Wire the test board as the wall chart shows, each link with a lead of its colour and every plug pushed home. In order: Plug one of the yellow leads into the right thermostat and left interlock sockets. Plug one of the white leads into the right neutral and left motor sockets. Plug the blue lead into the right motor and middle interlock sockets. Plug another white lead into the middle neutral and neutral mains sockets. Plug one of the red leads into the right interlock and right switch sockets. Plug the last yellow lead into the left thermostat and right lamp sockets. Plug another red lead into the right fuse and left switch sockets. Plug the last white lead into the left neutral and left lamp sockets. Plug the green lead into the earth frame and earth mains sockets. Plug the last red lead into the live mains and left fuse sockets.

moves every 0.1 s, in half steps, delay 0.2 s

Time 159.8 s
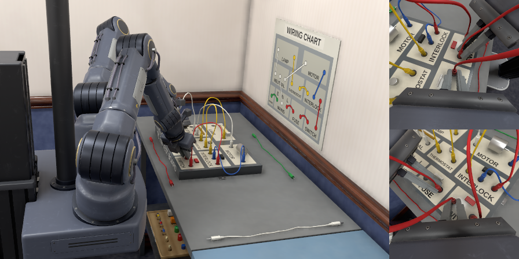C521 R504673629530580552587500450010e466564556 L501674643534574442414500450011e435571657

R500502498500500500510 L500500498500500500510
R500498498500500500508 L500498498502500500508
hold
hold
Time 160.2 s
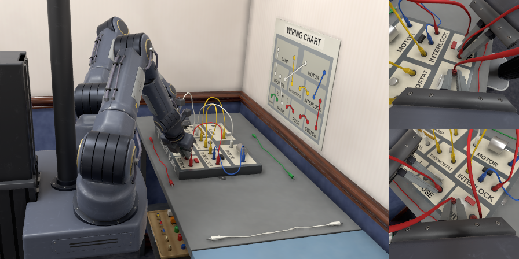C521 R504673629530580552587500450017e464564556 L501673643534573441413500450010e434571657

hold
L497496497
R497496495 L496494499
R491482486 L492482510
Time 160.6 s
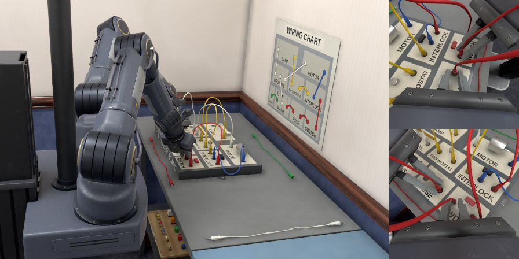C521 R504673629530580552587500450018e464564556 L501673643534574442413500450018e434570657

R485464477 L485468524
R478446464 L475450536
R476434454 L469434546
R477436452498502500500 L470420550500502500500
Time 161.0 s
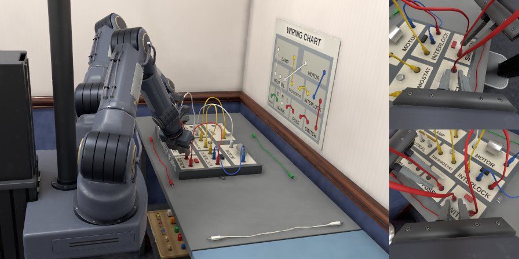C521 R502666624530580552587500450018e461557551 L498667648534574442414500450018e431566655

R484450454496502501500 L473412545502506502500
R491466451491504506500 L488404527509510504500
R498478443488508509500e565464451 L503400503514514507500
R507488437484510510500 L522404479519518510500
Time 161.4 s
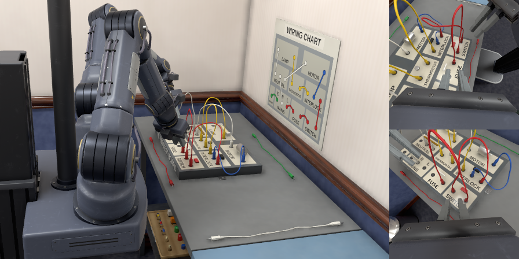C521 R498655614529582549586500449018e464545540 L493648657531576443412501453018e429556648

R511498438480512513500 L537416461521522510500
R515506439481512514500 L546430449521524510500
R519510436479514515500 L555438441522526507500
R521510436479514517500 L562450437524526505500
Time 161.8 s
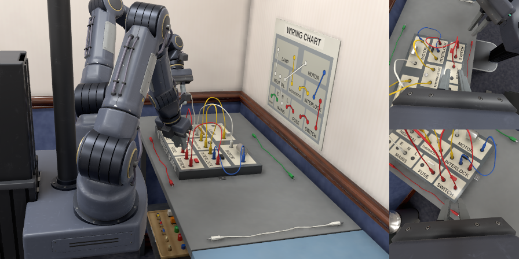C521 R501654601525590535581500442018e479541530 L500629651516586452405500468018e433545637

R521510436479514517500 L566462436524528505500
R525512435478514519500 L574474437524530505500
R525512437478516521500 L578486436523530503500
R527512439478516521500 L580498437522528499500
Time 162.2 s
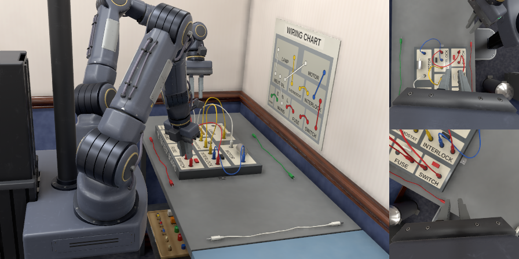C521 R506657587516597517574500433018e492542524 L515621637504594466401500489018e441543634

R527510439480514519500 L581506439520528498500e574526508
R525510439480514521500 L583514441520528498500e583532504
R527510439480516523500 L585520440522530497500
R529512436482516522500 L583524441521530495500
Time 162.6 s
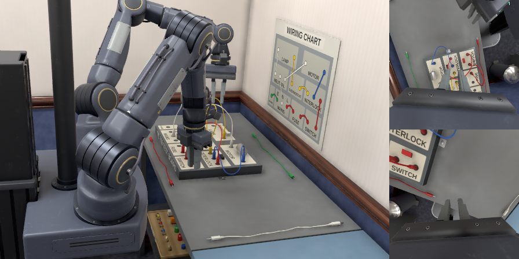C521 R512659574501600500566500425018e503546518 L533622624498598482401500511018e458548635

R529512436482514522500 L583524439521530493500
R527512437482514522500 L583524439523528493500
R527512439483516524500 L581526441523528491500
R529512436483516524500 L581528441522528489500
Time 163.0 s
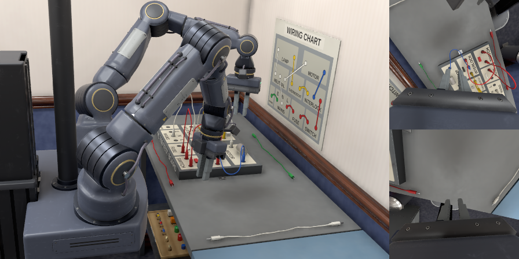C521 R518662561483598488557500418018e513551513 L552628611499600499406500533018e477554629

R530514434483516526500 L581528441522530489500
R529514434485516526500 L579528442520528487500
R529514434487516525500 L578530444519528486500
R530514432488516527500 L580532444519528486500
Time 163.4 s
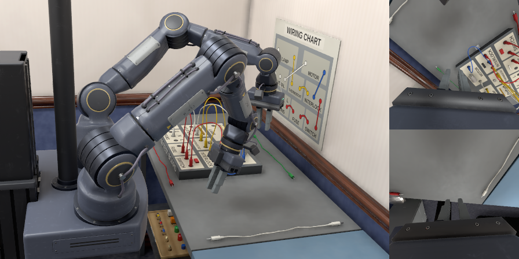C521 R525665547462590480547500412018e522558507 L570634599508599514415500553018e493561617

R532514432488516527500 L581534441519528484500
R529514436488514527500 L580534444519528484500
R527516439490514527500 L582536445517530482500
R525516445491514523500 L582538445516530480500
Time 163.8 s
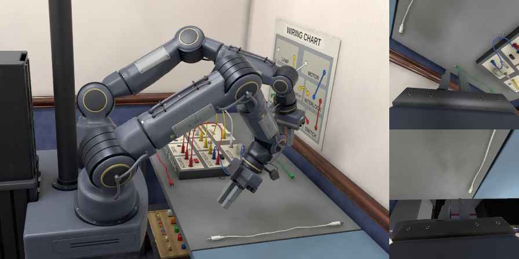C521 R532668532442578478536500407018e530568502 L588642586523594525428499569018e504570603

R520516453492510518500 L581536447514528481500e537560445
R514514468495506513500 L571532452512526481500e530558450
R506514482498504509500 L557528461511520483500e521550456
R500516492 L538518475506514489500
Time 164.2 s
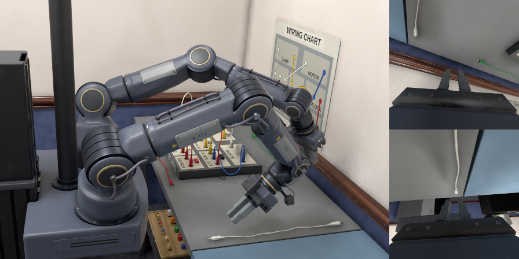C521 R537672522429567479528500404018e536577498 L606650574541587528445500583018e512581590

R500516498 L522508487503508493500
R498510500
R498504500 L500498500500502498500
hold
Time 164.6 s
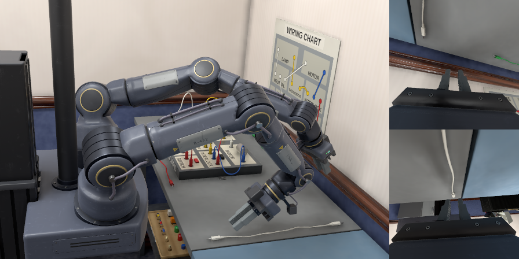C521 R537675521427566480527500404018e537581498 L612653570547584528451499587018e514586586

hold
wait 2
R498498502 L497498503
R497496505
L497498503
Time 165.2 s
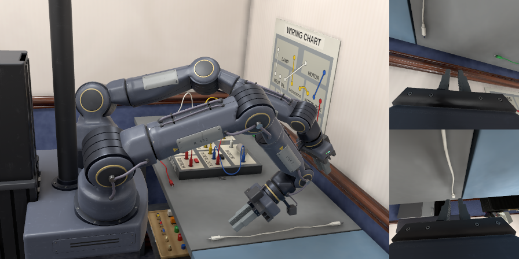C521 R538675521428566480527500404018e537581498 L612653570548583527451500587018e514586586

R498498500
hold
hold
R478506495e502502489
R457514489
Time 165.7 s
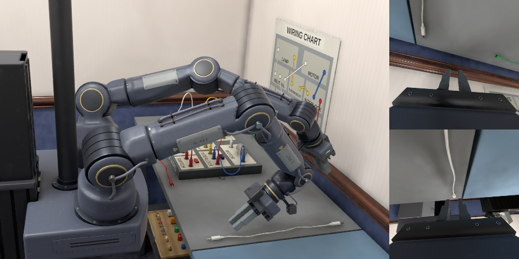C521 R537675521428566480527500404018e537581498 L612653570548583527451500587018e514586586

R450516486
R454514488
R467520491
R483524496
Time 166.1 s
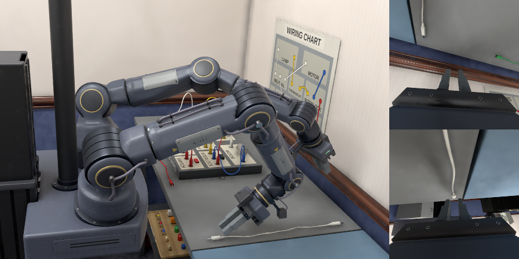C521 R528678519428566480527500404018e536579495 L612653570548583527451500587018e514586586

R491520498
R498516498
R498510500
R498506500
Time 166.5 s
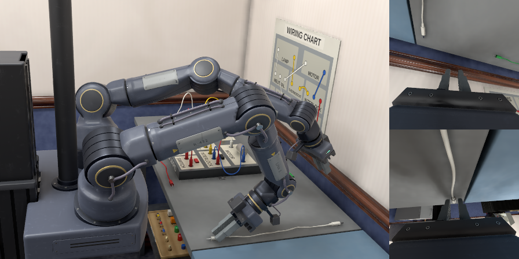C521 R526683518428566479527500404018e537581496 L612653570548583527451500587018e514586586

R498506500500500500481
hold
hold
hold
